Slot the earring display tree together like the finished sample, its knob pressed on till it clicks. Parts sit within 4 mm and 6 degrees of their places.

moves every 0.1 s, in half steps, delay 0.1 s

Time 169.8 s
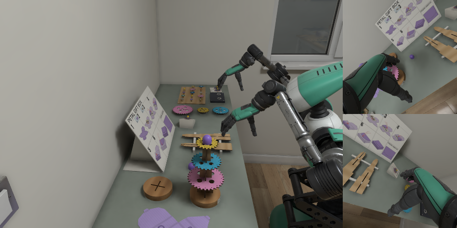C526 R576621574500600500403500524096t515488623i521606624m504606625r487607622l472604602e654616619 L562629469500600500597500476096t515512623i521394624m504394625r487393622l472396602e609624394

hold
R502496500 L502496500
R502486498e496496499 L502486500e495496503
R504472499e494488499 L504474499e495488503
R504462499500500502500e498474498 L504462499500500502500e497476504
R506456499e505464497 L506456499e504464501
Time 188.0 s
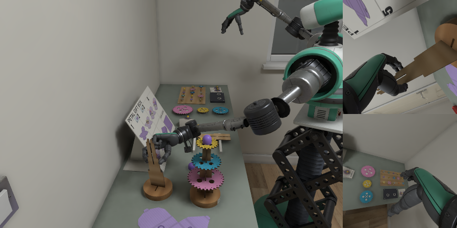C526 R586558634500600500420500560096t515488623i521606624m504606625r487607622l472604602e677554634 L478644447468517407595502468039t516482624i524427625m507427626r490457556l478459551e569593433

L501500504491500502500
L505500513487500504500
L508500520485500505500
L507502524483500505500
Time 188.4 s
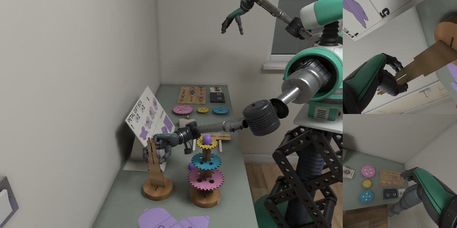C526 R585558634500600500420500560096t515488623i521606624m504606625r487607622l472604602e677554634 L479644448468510406595501468039t516482624i524427625m507427626r490457556l478459551e569595434

L507504524485500505500e489514524
L507504518489500504500
L504502513493500503500
L502504509496500501500
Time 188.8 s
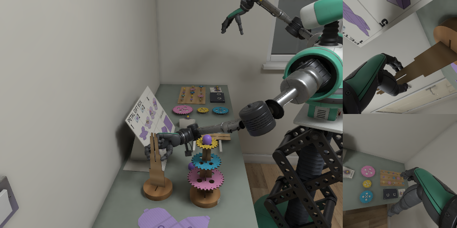C526 R585558634500600500420500560096t515488623i521606624m504606625r487607622l472604602e677554634 L480644452468500405595501468039t516482624i524427625m507427626r490457556l478459551e567597438

hold
L502502502
hold
hold
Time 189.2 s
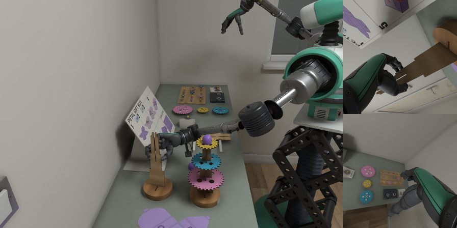C526 R585558634500600500420500560096t515488623i521606624m504606625r487607622l472604602e677554634 L480645453468499405595501468039t516482624i524427625m507427626r490457556l478459551e567599439

hold
L500504500t500487498i499506499m499506498
L500508500
L502510500m499507498
L502510500
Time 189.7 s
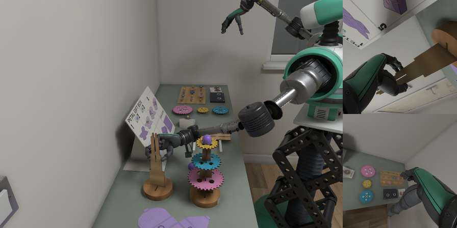C526 R586558634500600500420500560096t515488623i521606624m504606625r487607622l472604602e677554634 L480646453468499405595501468039t515482624i524427625m506428625r490457556l478459551e567599440

L500506500500496500500
L498504502500490500500
L496500501500482500500
L496500501500476500500
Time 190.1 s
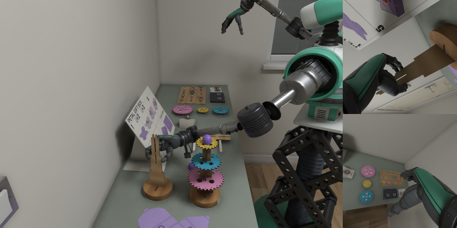C526 R586558634500600500420500560096t515488623i521606624m504606625r487607622l472604602e677554634 L480647453472499404596501472039t515482624i524427625m506428625r490457556l478459551e567601442

L494498501500472500500
L493498503500470500500
L494498501500470500500
L496498501500470502500
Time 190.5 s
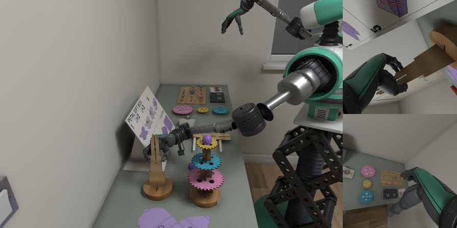C526 R585558634500600500420500560096t515488623i521606624m504606625r487607622l472604602e677554634 L480647453491499400600501491039t515482624i524428625m506428625r490457556l478459551e564605450

L498500502500472500500
L498498502500476500500
L498500500500484500500
L498500500500490500500
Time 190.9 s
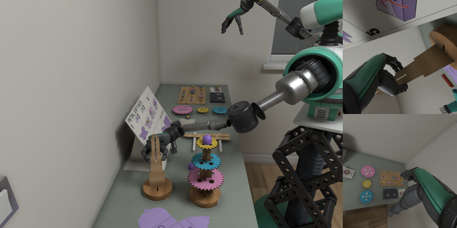C526 R585558634500600500420500560096t515488623i521606624m504606625r487607622l472604602e677554634 L480647453510499400600501510039t515482624i524428625m506428625r490457556l478459551e562608462

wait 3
L500500500t501490499i499505500m500505499
Lt500496500i500502500m500502500
Lt500501500i500499500m500499500
Lt500501500m500499500
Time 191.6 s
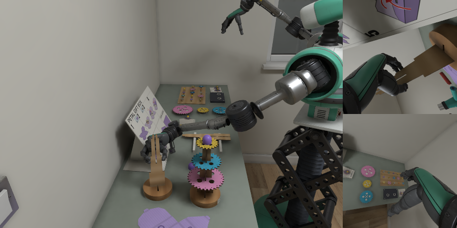C526 R585558634500600500420500560096t515488623i521606624m504606625r487607622l472604602e677554634 L480648453513499401599501512041t515483624i524427626m506427626r490457556l478459551e562608465

Lt500502500i500498500m500498500
Lt500502500i500497500m500497500
Lt500505500i500494500m500493500r500501501l500501501
Lt500506500i500491500m500491500r500501502
Lr500502506l500501504
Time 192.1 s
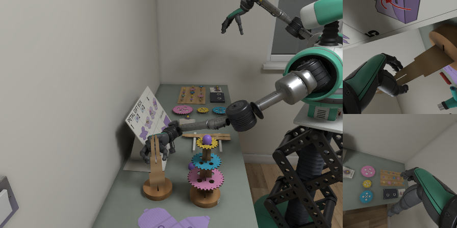C526 R585558634500600500420500560096t515488623i521606624m504606625r487607622l472604602e677554634 L480648453512499401599501512050t515487624i524422626m506422626r490458556l478459551e562608465

Lr500501504
Ll501501506
Lr501502503
Lr501502503l501501504
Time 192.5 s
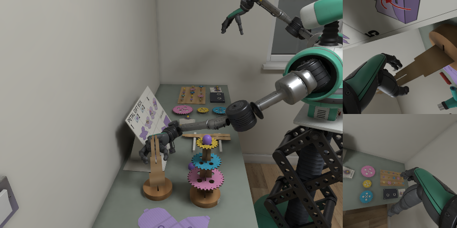C526 R585558634500600500420500560096t515488623i521606624m504606625r487607622l472604602e677554634 L480648453512499401599501512059t515491624i524416626m506417626r490459561l478460556e562608465

Lr500501503
hold
Lt500499500r500499501l500500501
Lr500499501
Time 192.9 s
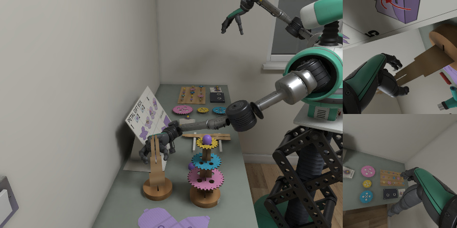C526 R585558634500600500420500560096t515488623i521606624m504606625r487607622l472604602e677554634 L480648453512499401599501512059t515491624i524416626m506417626r490461564l479461559e562608465

Lr500499502
hold
hold
R502502500500506502500 L504494519
R502508502497516504500 L508486540504500501500
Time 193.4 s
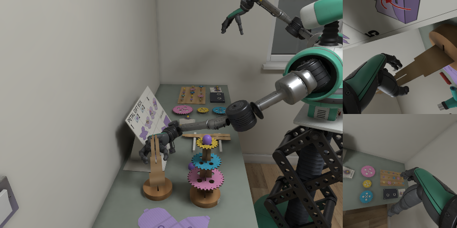C526 R585558634500600500420500560096t515488623i521606624m504606625r487607622l472604602e677554634 L480648453512499401599501512058t515490624i524416626m506417626r490460566l479461560e562608465

R504526509497526505500 L511472559515504499500
R507542518495532507500 L511460559525506497500
R510554520496536507500 L507452546534508495500
R510558522496536507500 L502448529536508495500
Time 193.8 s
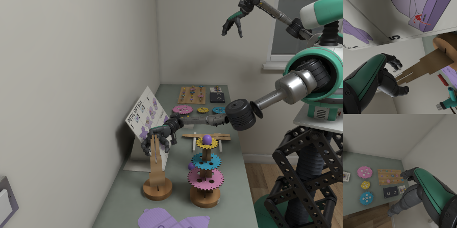C526 R586562636496600498430499571096t515488623i521606624m504606625r487607622l472604602e679556635 L481643463510508401599499510058t515490624i524416626m506417626r490460566l479461560e561606464

R510562520496536507500 L498446518538510495500
R510562520496536507500 L499446516538510495500
R510562522495536507500 L503448517538510495500e501466455
R510562522495536507500 L506450520536510495500e502466460
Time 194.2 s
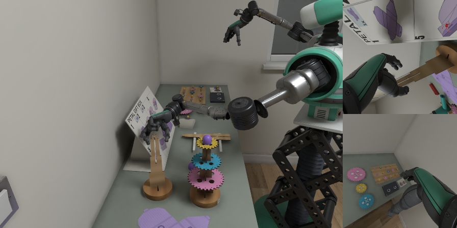C526 R588574640490599497450498587096t515488623i521606624m504606625r487607622l472604602e683561636 L481634468504533406600495502058t515490624i524416626m506417626r490460566l479461560e561601455

R512564523493536507500 L511454527536512495500
R512564523493538505500 L516458532537512497500
R514564523493536505500 L525464538537512499500
R514564523491536504500 L532468543537512499500
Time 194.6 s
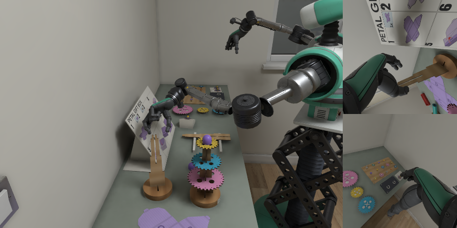C526 R589587644484599495474501596096t515488623i521606624m504606625r487607622l472604602e685565637 L483626474498555417599493492058t515490624i524416626m506417626r490460566l479461560e561595448

R516562524491536504500 L539472551537512499500
R516558524491536506500 L544472556537510499500
R518554520491536506500 L548468557537510499500
R519548516490536508500 L550460555537508497500
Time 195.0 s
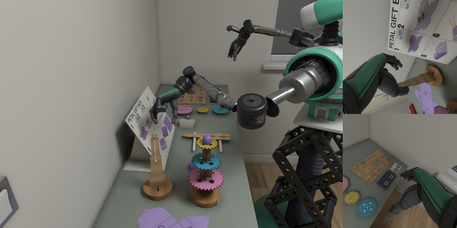C526 R592600649479598493498506600096t515488623i521606624m504606625r487607622l472604602e686570638 L489620485491574434598496483058t515490624i524416626m506417626r490460566l479461560e563592442

R522542511492534509500 L551448549538508495500
R525536507492534509500 L550438545538506493500
R528530504492534511500 L551426541538504491500
R528524502491536513500 L549418538537502489500e496478497
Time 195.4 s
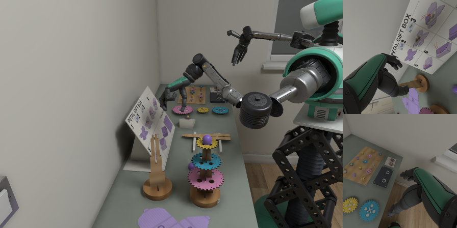C526 R596609652472596493522513597096t515488623i521606624m504606625r487607622l472604602e688574638 L499611496489589456597500476058t515490624i524416626m506417626r490460566l479461560e565590438

R531520500493536513500 L550410535537500489500
R529518500494534511500 L549410532537500489500
R531516498494534511500 L544414527537502489500
R529516498494534511500 L536426522533502488500
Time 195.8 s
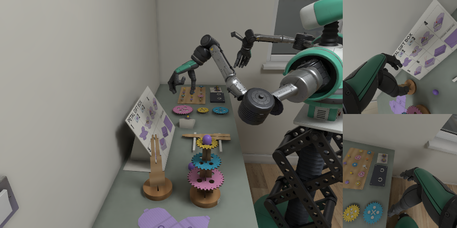C526 R601613652462593496543521588096t515488623i521606624m504606625r487607622l472604602e693576638 L509595504495598480597500475058t515490624i524416626m506417626r490460566l479461560e564586438

R527514497493534513500 L524454513526502491500
R521512496494530511500 L511480506517502495500
R515506497495524507500
R506502499497516504500
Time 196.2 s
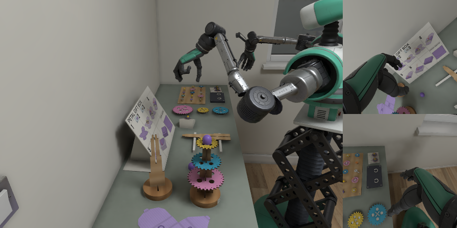C526 R606616652454589502560529575096t515488623i521606624m504606625r487607622l472604602e697577638 L515585508500600499597500474058t515490624i524416626m506416626r490460566l479461560e564585437

R500500500498508502500
hold
R500500500
hold
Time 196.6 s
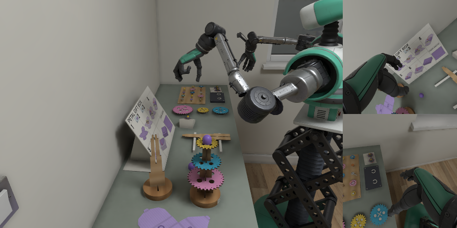C526 R607616652453588504565531569096t515488623i521606624m504606625r487607622l472604602e696578638 L515585508500600500596500474058t515490624i524416626m506416626r490460566l479461560e565585437

hold
B500501503
B501505510
B502511522
B503518535
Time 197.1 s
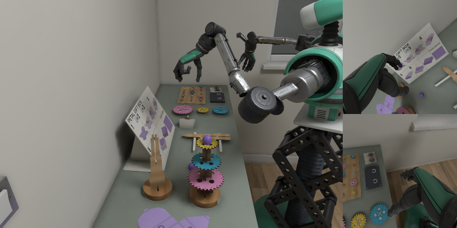C526 R606616651453588503564532570096t515488623i521606624m504606625r487607622l472604602e695578638 L515585507500600500597500475058t515490624i524416626m506416626r490460566l479461560e565585436

B504524547
B504530558
B505534567
B505537574
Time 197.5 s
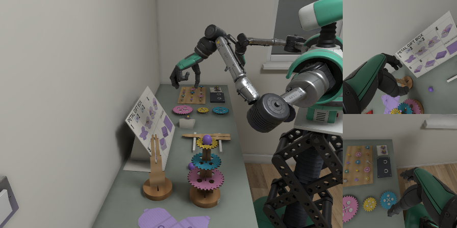C526 R583616637453588497555532577096t515488623i521606624m504606625r487607622l472604602e674578635 L511585483500600499599500486058t515490624i524416626m506416626r490460566l479461560e569585418

L501500496502500500500 B505540579
B505542583
B505543585
B505543585
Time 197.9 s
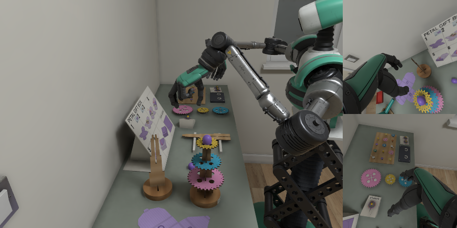C526 R549617605455588487537532587096t515488623i521606624m504606625r487607622l472604602e638578622 L511585439500600500600500508058t515490624i524416626m506416626r490460566l479461560e582585388

B504542583
B505540579
B505536573
B505532565
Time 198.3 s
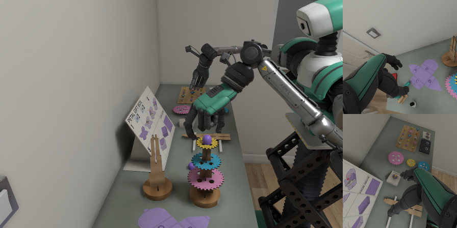C526 R521616563459588478516531594096t515488623i521606624m504606625r487607622l472604602e603578601 L522585392500600500595500531058t515490624i524416626m506416626r490460566l479461560e603585360

B503528555
B503523545
B503517533
B502510521
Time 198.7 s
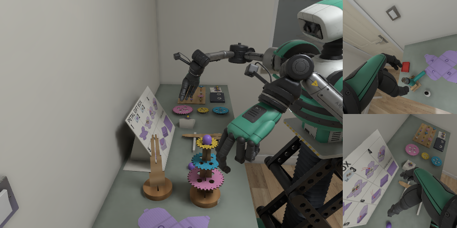C526 R507616531463588471501531595096t515488623i521606624m504606625r487607622l472604602e583578581 L536585362500600500589500545058t515490624i524416626m506416626r490460566l479461560e621585344

hold
hold
hold
hold
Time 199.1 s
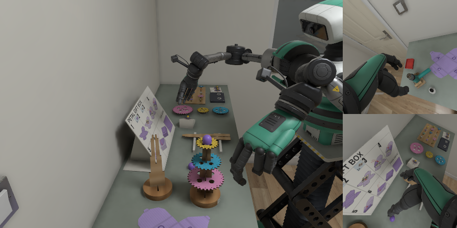C526 R505616523464588470498531595096t515488623i521606624m504606625r487607622l472604602e578578576 L540585356500600500587500549058t515490624i524416626m506416626r490460566l479461560e626585340

hold
hold
hold
hold
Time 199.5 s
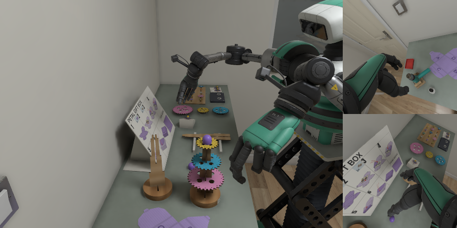C526 R505616524464588470497531595096t515488623i521606624m504606625r487607622l472604602e578578577 L540585356500600500587500549058t515490624i524416626m506416626r490460566l479461560e626585341

hold
hold
hold
hold
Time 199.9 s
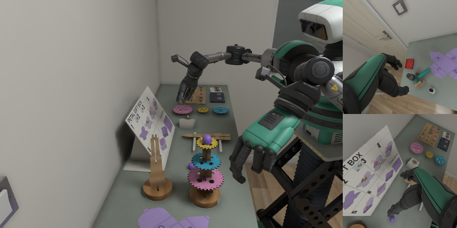C526 R505616524464588470497531595096t515488623i521606624m504606625r487607622l472604602e578578577 L540585357500600500587500549058t515490624i524416626m506416626r490460566l479461560e626585341

Ri501500500r500489501l500498501
Ri502500500m501500500r500458494l502476507
Rm502500500r502436467l506446496
Ri502500500m502500500r503447447l507438468
